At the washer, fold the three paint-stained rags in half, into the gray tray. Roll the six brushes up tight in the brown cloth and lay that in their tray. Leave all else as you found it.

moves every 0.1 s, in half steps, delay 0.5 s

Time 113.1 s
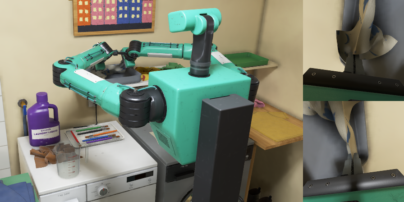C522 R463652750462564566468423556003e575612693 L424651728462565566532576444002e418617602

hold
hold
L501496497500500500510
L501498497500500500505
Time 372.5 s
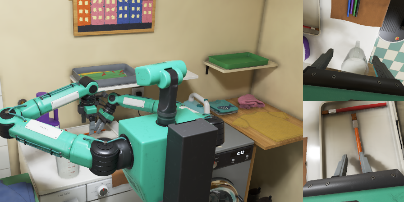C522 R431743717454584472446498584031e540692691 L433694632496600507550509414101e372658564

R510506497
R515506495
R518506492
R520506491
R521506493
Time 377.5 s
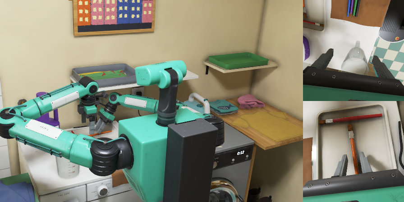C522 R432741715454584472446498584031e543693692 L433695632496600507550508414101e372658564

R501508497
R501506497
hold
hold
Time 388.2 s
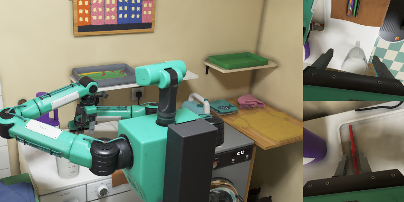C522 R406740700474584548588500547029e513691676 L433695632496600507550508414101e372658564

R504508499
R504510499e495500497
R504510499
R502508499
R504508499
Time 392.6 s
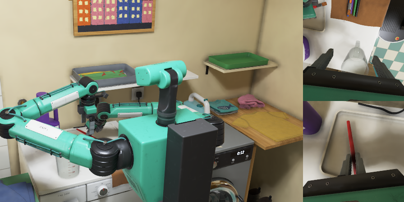C522 R424738699456584533560500580011e540691692 L433695632496600507550508414101e372658564

R543496484500470500500
R543494484500470500500
R543496482500470500500
R542496480501470502500
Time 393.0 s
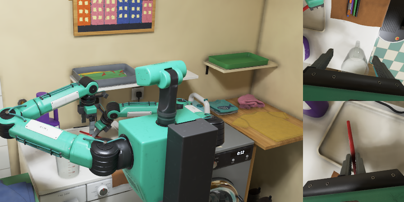C522 R433738696450584523542500591011e552691695 L433695632496600507550508414101e372658564

R545496475500470500500
R547496468500472500500
R545498463500472500500
R545500458502470499500e538498500
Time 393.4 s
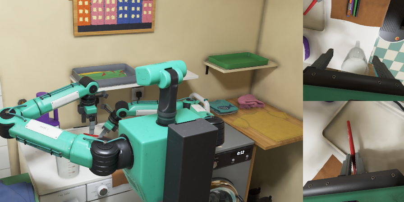C522 R442737692446584511521500598011e563690697 L433695632496600507550508414101e372658564

R545498458502470499500e534494500
R545498458500470500500
R547498457500470500500
R547498457500470500500
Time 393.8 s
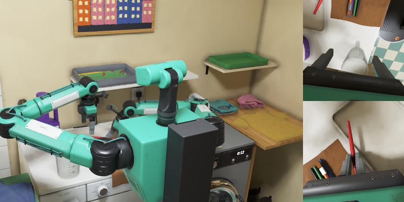C522 R451737687445583500499500600011e573690698 L433695632496600507550508414101e372658564

R545498458502470499500
R543500459502472499500
R536504463500478500500
R531508471500486500500
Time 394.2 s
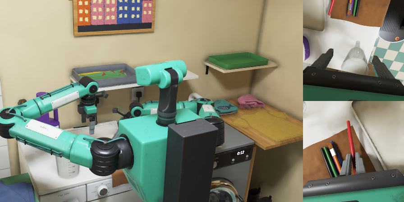C522 R460737679446584488477499597011e582690698 L433694632496600507550509414101e372658564

R520512479500492500500e512502498
R512514486
R506514492
R503514495
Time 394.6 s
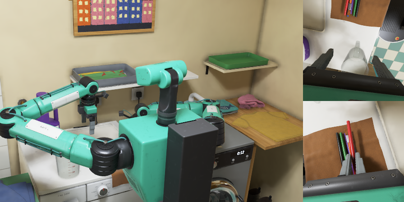C522 R470737670450584478456498590011e589691697 L434695632496600507550508414101e372658564

R501510497
R502506499
hold
hold
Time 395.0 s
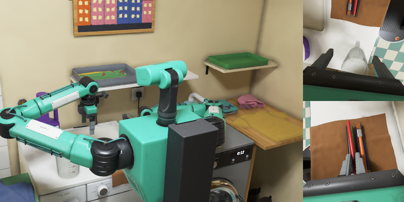C522 R474739665452584474450498587011e592691696 L434695632496600507550508414101e372658564

hold
hold
hold
R499500498
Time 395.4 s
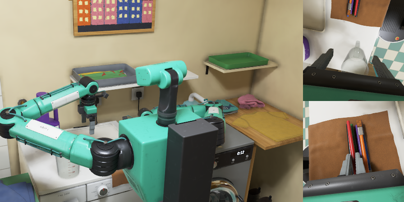C522 R475742665452584474450498587011e592693696 L434695632496600507550508414101e372658564

hold
hold
R501498497
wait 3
R499498498500500500503
hold
R502498499500500500506
hold
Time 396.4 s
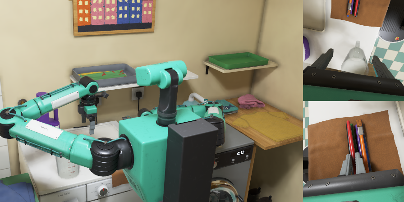C522 R474742665452584474450498587011e592693696 L434695632496600507550508414101e372658564

R502496499
R501490497
R500482500500502500505
R502478508501504497500
R507476515502506493506
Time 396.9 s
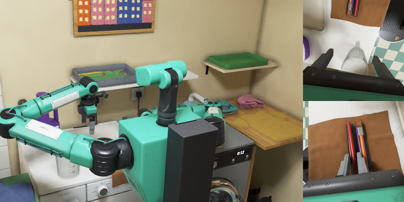C522 R474742665452584474450498587018e592693696 L434695632496600507550508414101e372658564

R512478530502510487500
R516480543502516480507
R518482551505518477500
R521484552505520477507
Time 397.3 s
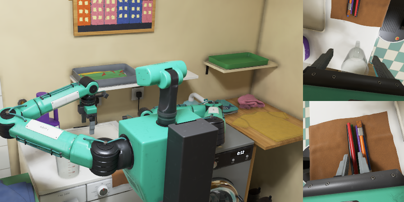C522 R474740665452584474451498587023e592692696 L434695632496600507550508414101e372658564

R522484554505520475500e483464506
R522484554505522475508
R522482554507522475500
R522482554507520475506
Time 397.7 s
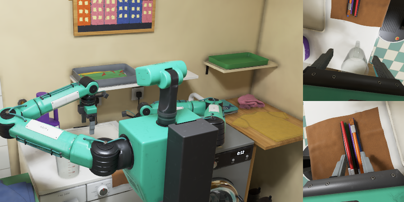C522 R476736671458588479457501591036e591687697 L434695632496600507550509414101e372658564

R521482552505518475500
R520484548503518478500
R515488535503514484500
R512490524503510491500
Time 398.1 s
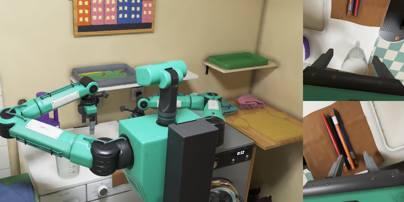C522 R481733683472595488472504596051e589680698 L434694632496600507550509414101e372658564

R507496510503504495500
R503498501501502497503
hold
hold
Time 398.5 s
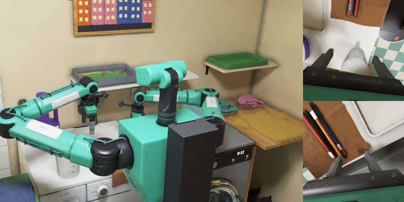C522 R485729694488599494487505599057e585675699 L434695632496600507550508414101e372658564

hold
hold
hold
hold
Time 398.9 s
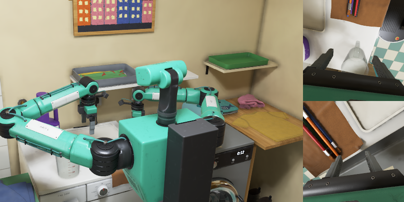C522 R487728698492600495492504600060e584673699 L434695632496600507550509414101e372658564

Re496492501 Le499498503
R502500499
Re496490501 L501500497e497494499
Re496492501 Le500490500
Re496486499 Le498488501
Re496488499 Le498488501
Re496486499 Le498486501
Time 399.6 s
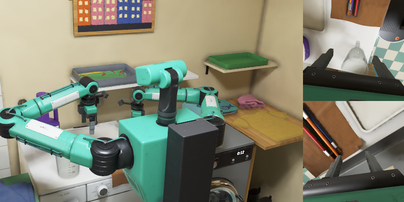C522 R486728698492600495492504600060e584673699 L434694632496600507550508414101e372658564

R499500498e494484500 Le498486501
Re494482500 L502500499e498484501
Re496484499 Le498484501
Re496482499 Le498482501
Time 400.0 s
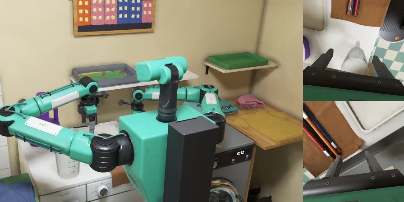C522 R487729698492600496492504600060e584670699 L434695632496600507550508414101e371655564

Re496480499 Le498482501
Re496482499 Le498482501
Re496482499 Le498482501
Re495482497 Le498484501
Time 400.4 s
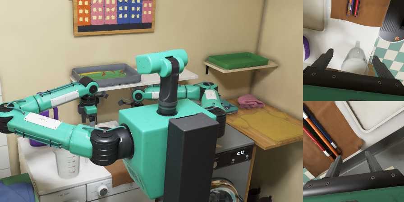C522 R486729698492600495492504600060e583666699 L434695632496600507550508414101e371652564

Re493480498 Le498482501
Re493478498 Le500478500
Re493480498 Le500478500
Re493482498 Le500482500
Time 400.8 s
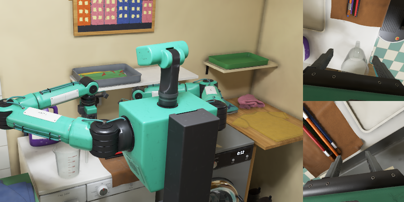C522 R486729698492600495492504600060e583662699 L434695632496600507550508414101e370648564

Re493482498 Le501482502
Re493484498 L502498499e501484502
Re493484498 Le501484502
Re492484496 Le501484502
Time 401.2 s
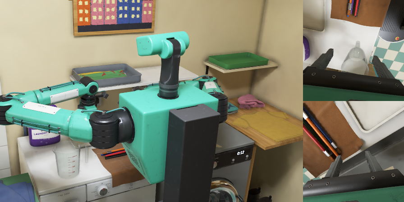C522 R486729698492600495492504600060e582657698 L434695632496600507550508414101e370643563

Re491482497 Le500480500
Re491480497 Le500480500
R501498497e491482497 Le503482501
Re491482497 Le503480501
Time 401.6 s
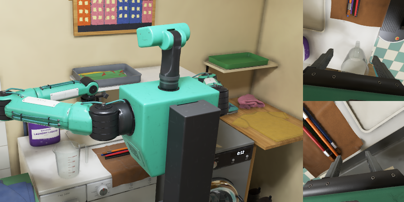C522 R486729698492600496492504600060e581653698 L434695632496600507550508414101e370639563

Re492482496 Le503482501
Re492486496 Le503486501
L502496499
R502496499e494494500 Le501492502
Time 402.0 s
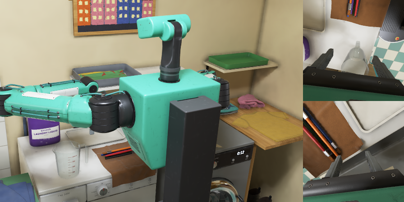C522 R486729698492600496492504600060e580649697 L434695632496600507550508414101e370635563

Re496494499 Le500492500
hold
hold
hold
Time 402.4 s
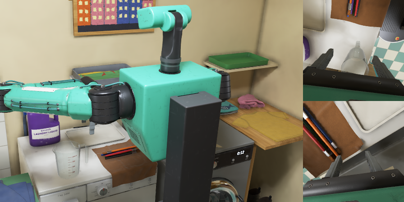C522 R486729698492600495492504600060e579645696 L434695632496600507550508414101e371631563

hold
L502502506500498500496
R500500500503502501497 L500508515502494499489
R500502500504504501500 L502516527502488499500
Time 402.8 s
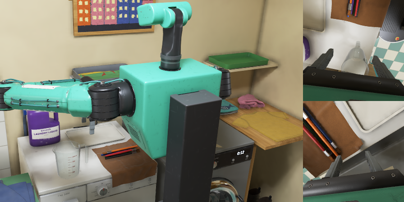C522 R486729698492600496492504600060e579644696 L434695632496600507550509414101e371630564

R501504502506506500500 L503520537504482499493
R501504502508506499500 L502526546504480499500
R501504504508506499496 L503528549504480499493
R499502504508506499500 L503528549504478499500
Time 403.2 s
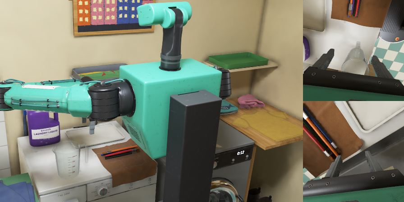C522 R486729698492600496492504600060e579644696 L434695633496600507551509414090e371630564

R499504503508506499500 L503528547504478501492
R501504502508506499500 L503526547504478501500
R503504501508506499497 L503528547504480499493
R501504504507506502500 L503530547506480498500e522516535
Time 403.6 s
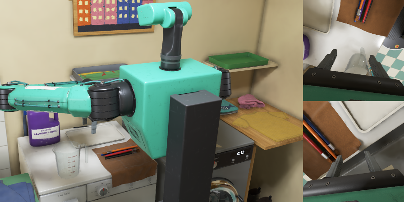C522 R486730699492600501496499600053e578644696 L434701642495600509562510422076e373633569

R499506504507506502500 L501532544504480499496
R499508504504508501500 L500538538504482499500
R499510504504508501500 L498546534504484499496
R497510505503506501500 L497550528504484499500
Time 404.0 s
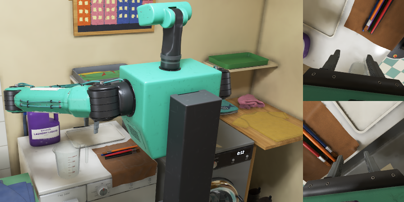C522 R486731700493599507501493600050e577644696 L434707652494599510574511433061e377638577

R496510506501506502497 L500554525503486497497
R496512506501508502500 L497556524501486497500
R497514505501508502500 L497556524501486497497
R497514505501506502500 L499554521501488497500
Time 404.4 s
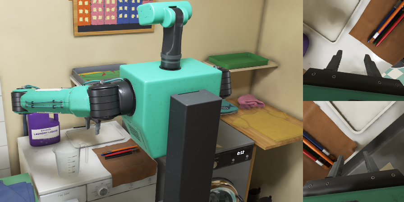C522 R486733701493599512506489599050e577645696 L434715662494599512582512444053e381642583

R497512505501506502500 L499550521501490497500e523524518
R497514503498504501500 L499544515499492498500
R498518501495502497500 L499536509497494497500
R502520499492500494500 L499532503492498496500
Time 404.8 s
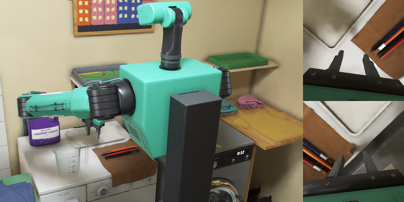C522 R485736702492599513511488599047e576647695 L433728668494599512588511454047e385649587

R501520497490500495500 L500526500490500495500
R499518498487500494500 L502520499489500493500
R500514500487500492500 L500516500489500493500
R499508498489500493500 L499510498490500495500
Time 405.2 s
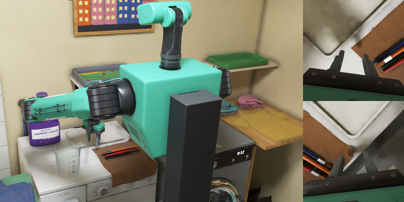C522 R484740704492599512515489598047e575649694 L433738672495599511591509460047e390655590

R501504496492500496500 L501506497
L501502497497500499500
hold
R502498499
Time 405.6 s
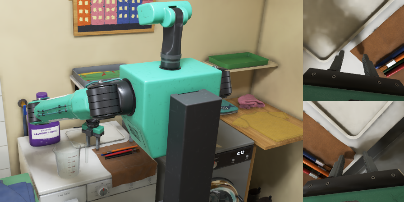C522 R484744704497600504514497599047e572652694 L433744672499600503592502460047e393658592

hold
hold
hold
L499498498
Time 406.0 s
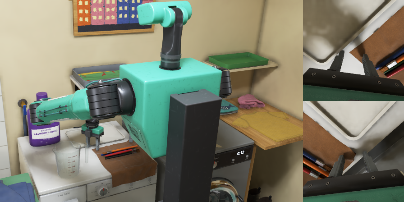C522 R484745704500600499514501599047e569653693 L433746673502600499592498460047e395659593

hold
hold
L499498498
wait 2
R501500497 L501500497
R501506497 L501504497
R499508498 L501506497
R499508498 L501508497
R499508498 L501506497
R501506497 L501504497
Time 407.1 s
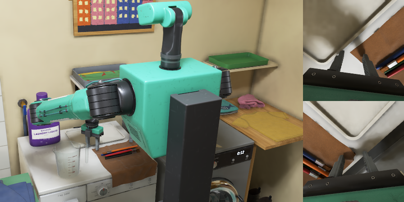C522 R484745704500600499514501599047e569653693 L432746673502600499592498460047e395659593

R501506497 L501502497
L501504497
R501504497
hold
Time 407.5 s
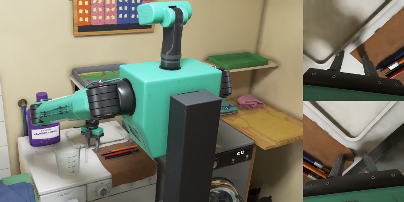C522 R484747704500600499514501599047e569654693 L432748672502600499592498460047e395660593

hold
R501504496
R502504493 L503504497
R501504491500500500493 L507502496500500500493
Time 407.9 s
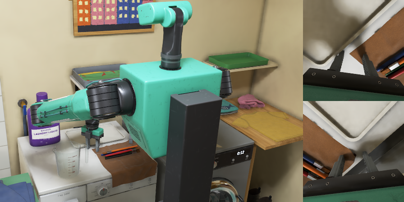C522 R484747704499600499514501599047e568654692 L432748672502600499592498460047e395660593

R501504491 L509502495
R501504489500500500491 L507502496501500502494
R501504489 L509502495
R501504491502500499494 L507502496500500500493
R501504489 L507502496
R501504489499500498493 L507502496500500500495
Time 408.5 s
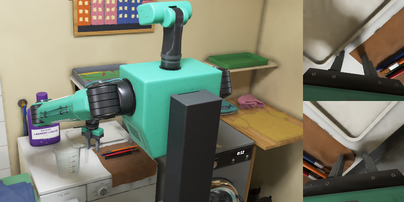C522 R484747703499600499514501599044e569654692 L433748672502600499592498460040e395661593

R501504489 L508502493
R499504492500500500495 L508504493500500500494
R501504489 L508504493
R501504489500500500494 L509502495500500500495
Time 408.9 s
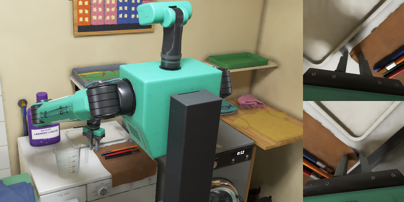C522 R484747702499600499514501599029e569655692 L434748672502600499592498460027e396661594

R501504491 L509502495
R499504492502500499497 L507504496500500500497
R501504489 L509504495
L507502496500500500495
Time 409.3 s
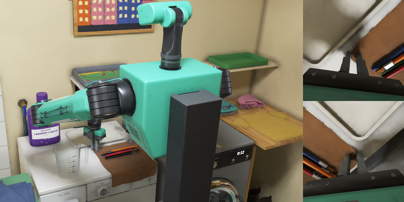C522 R484747700500600499515501599016e568655692 L436748671502600499592498460016e396661594

hold
R501504496 L503504497
hold
hold
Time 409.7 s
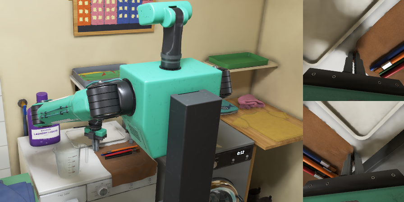C522 R483747699500600499515501599007e568655692 L437748671502600499592498460005e396661594

hold
L501502497
hold
L501504497
hold
R501502496
hold
R501504497
L501502497
hold
hold
L501504497
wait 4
